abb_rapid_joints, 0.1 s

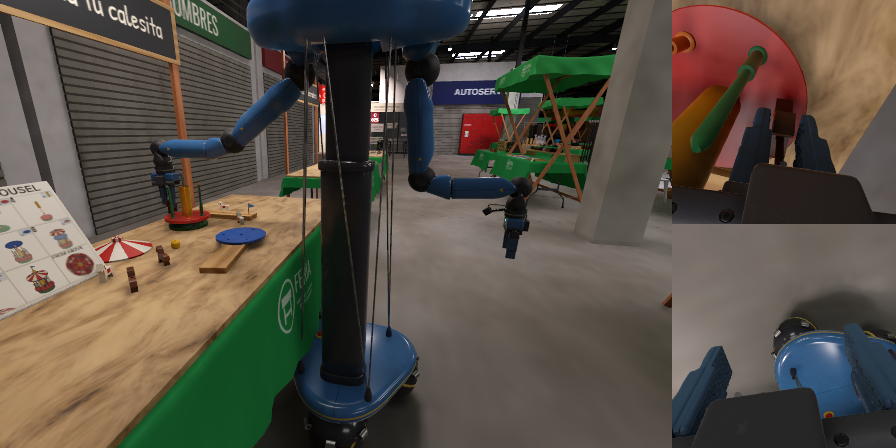R joints 96 -1 95 0 -94 4, 42 -563 771, 0 0 -100, -98 18 0, 94. L joints 95 43 47 -1 -91 94, 27 804 877, -1 -1 -100, -15 99 -1, 23. Torso joints 708. Base. Camera -1096 -176 1168, 94 20 -28, 21 -98 1
T_ROB_R: MoveAbsJ [96.2,-1.3,95.4,-0.1,-93.9,4.0], vmax, fine, tool0;
T_ROB_R: g_MoveTo 94.0;
T_ROB_L: MoveAbsJ [94.9,43.3,47.4,-0.7,-91.4,93.5], vmax, fine, tool0;
T_ROB_L: g_MoveTo 22.9;
Set_torso [707.9];
Set_base [0.0,0.0,0.0];

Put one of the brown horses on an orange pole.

T_ROB_L: MoveAbsJ [94.9,43.3,47.3,-0.7,-91.4,93.5], vmax, fine, tool0;
T_ROB_L: g_MoveTo 27.1;
Set_base [0.2,0.0,0.0];
